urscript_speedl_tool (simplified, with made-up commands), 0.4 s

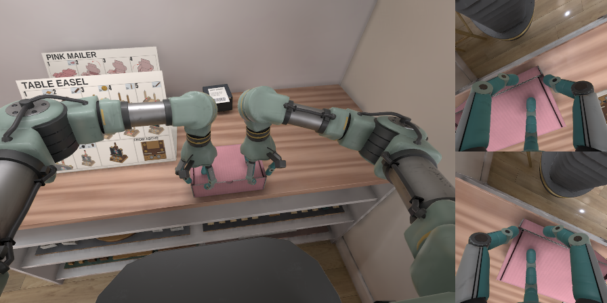R 91 533 380, 9 99 -9, -100 9 -4, 47, tips 0 -32 146, 27 16 147, -27 16 147. L -83 533 359, -7 99 -10, -97 -9 -21, 47, tips 0 32 146, 28 -16 146, -27 -15 147. Base. Head -8 49. Camera 1405, 0 75 66, 100 0 0

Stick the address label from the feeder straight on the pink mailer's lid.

right: speedl(in_tool([0.006, -0.035, -0.062, 0.00, -0.02, -0.04]), a=5)
right: rq_move(165)
right: set_thumb([0.000, -0.003, -0.001])
right: set_index([0.000, 0.000, 0.000])
right: set_middle([-0.004, 0.002, -0.001])
left: speedl(in_tool([0.008, 0.041, -0.067, -0.01, 0.00, 0.04]), a=5)
left: rq_move(167)
left: set_thumb([0.000, 0.003, 0.000])
left: set_index([0.000, 0.000, 0.000])
left: set_middle([-0.002, 0.000, 0.000])
set_base([0.000, 0.000, 0.000])
set_head([0.00, 0.00])
